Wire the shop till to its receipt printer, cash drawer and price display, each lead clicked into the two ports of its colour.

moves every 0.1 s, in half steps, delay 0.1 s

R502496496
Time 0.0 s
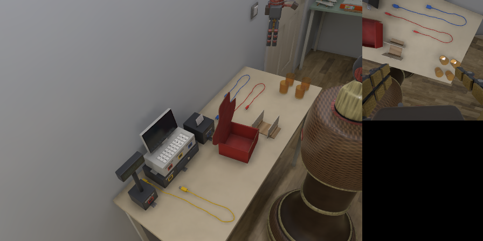C544 R592671559500600499530501595132e633546480

B501504500
B505515500
B510529500
B515542500
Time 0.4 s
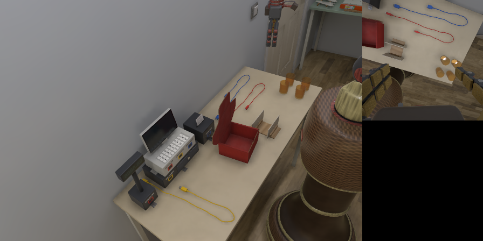C544 R590672557500600499530501595132e632546477

B519551500
B521557499
B521557499
B519553500
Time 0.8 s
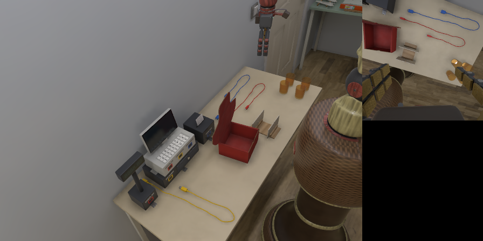C544 R574671536500600500530500595132e619546460

B516545500
B512535500
B507520500
hold
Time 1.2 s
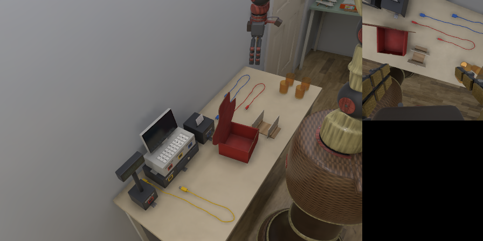C544 R564671522500600500530500595132e607546445

R506500508
hold
hold
hold
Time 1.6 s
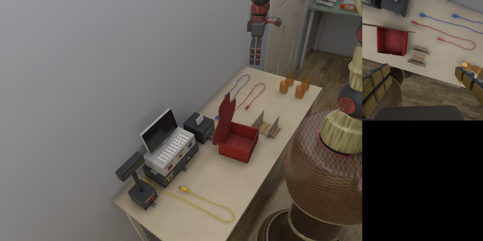C544 R565672523500600499530501595132e605546444

hold
hold
hold
hold
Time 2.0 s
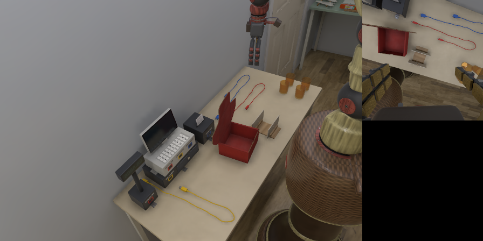C544 R564671522500600499530500595132e605546443

R494504487500500500460
R482512471500500500460
R465526446501502502460
R454534429501506502500
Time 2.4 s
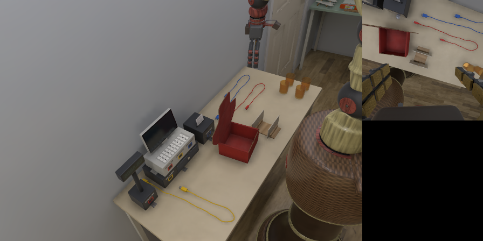C544 R561674519500600499530501595132e605546443

R448542418501506502500
R447542417501506502460
R447544420500506503460
R447544420500506503460
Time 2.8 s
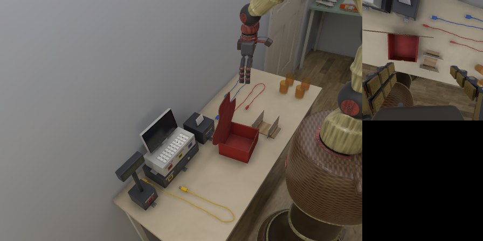C544 R550683503500600501535499594112e601546438

R446544418500506503460
R446546418500506503460
R444546419500506503460
R444546419498508504460
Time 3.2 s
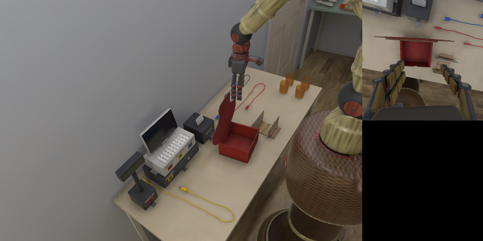C544 R539693486500600502539499592076e595548436

R442546421498508504500
R444548422500508503500
R444548422500508503500
R442548423498508504500
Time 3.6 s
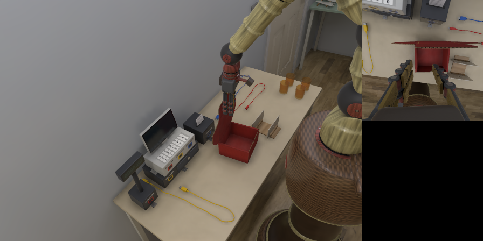C544 R527703470499600502545498589040e586552434

R441548425498508504500
R440550427500508503500
R438552431500508503500
R438556434498508504500
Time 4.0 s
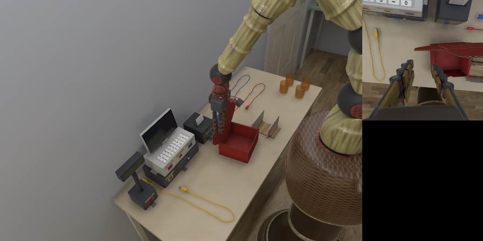C544 R514714454498600503550499587040e574557431

R435558437498506504500
R435560440500504503500
R434562445500504503500
R434562448
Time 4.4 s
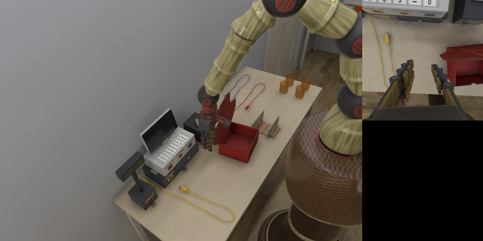C544 R500727441498600503554499584040e559567427

R432564452
R430566456500504503500
R429566459
R429566459500504503500
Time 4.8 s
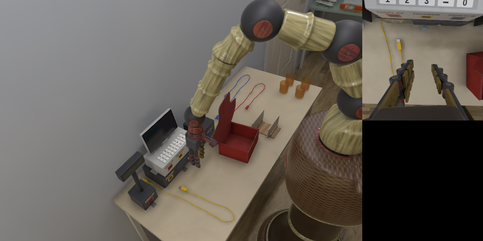C544 R486741431497600503556499583040e544579422

R431566460
R432566459498502504500
R439562464498502504500
R446552471500502503500
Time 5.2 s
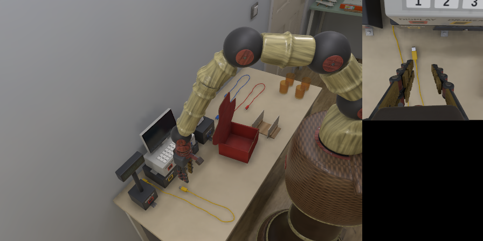C544 R471755422497600503557499582040e532595417

R464538483
R481524492
R494510499
hold
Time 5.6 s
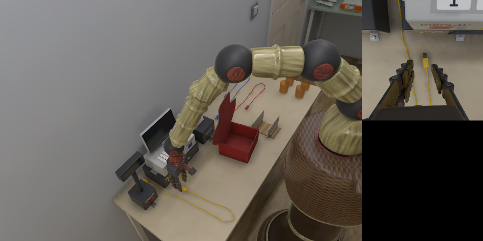C544 R465763418497600503558499582040e526605414

hold
hold
R503498500
hold
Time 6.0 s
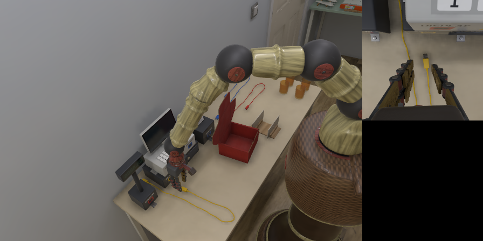C544 R464763418496600503558500582040e526606414

R504496502
R504494502
R504494502
hold
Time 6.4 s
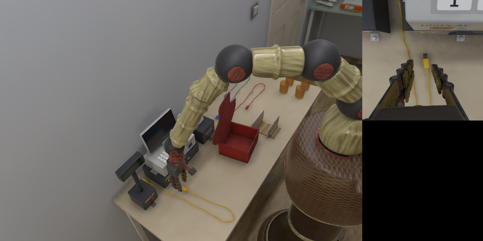C544 R465763418496600503558500582040e526605414

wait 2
R508510501500496500494
R517524502500492500500
R524538501500490500500
R524544501498488501500
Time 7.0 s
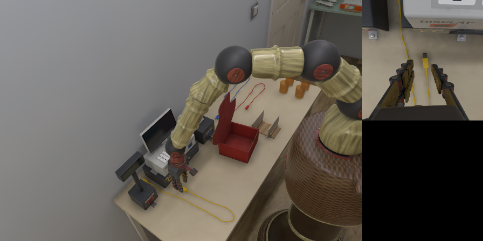C544 R466766418496600503556499583040e526607414

R518542501
R508534501
R503526500
R503520500
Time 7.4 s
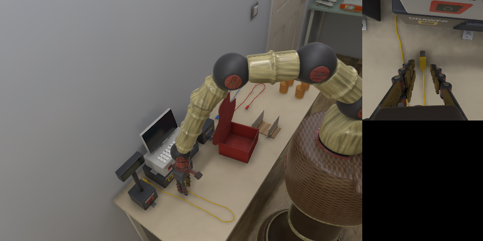C544 R469775418496600502551500586034e524613415

R503510500
hold
hold
R504496502
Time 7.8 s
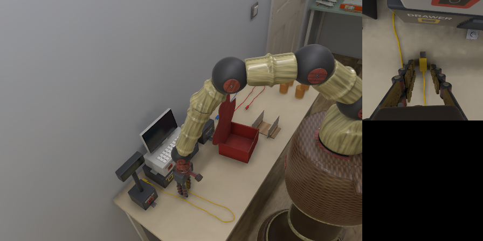C544 R469778418496600502551500586034e523615415

R504494502500500500466
hold
hold
hold
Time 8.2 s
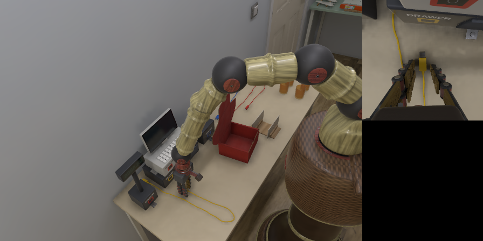C544 R469777418496600502551500586034e523615415

hold
hold
R501496502
hold
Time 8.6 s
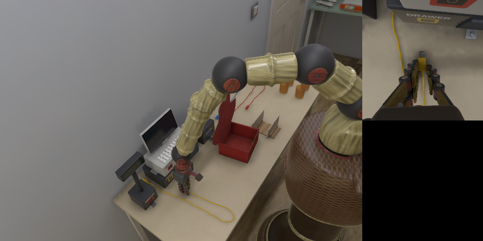C544 R469777418496600502551500586016e523615415

hold
hold
hold
hold
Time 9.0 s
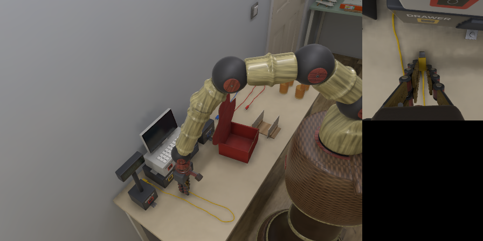C544 R469777418496600502551500586015e523615415

hold
hold
R503486500
R503472500
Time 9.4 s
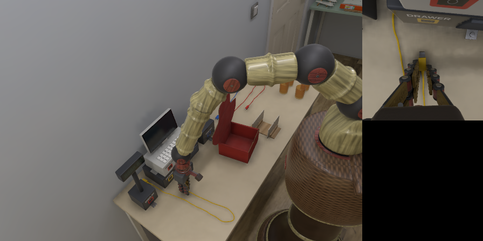C544 R469777418496600502551500586015e523615415

R498456504500504500500
R495452509500508500500
R487468516500516500500
R482492519500520500500
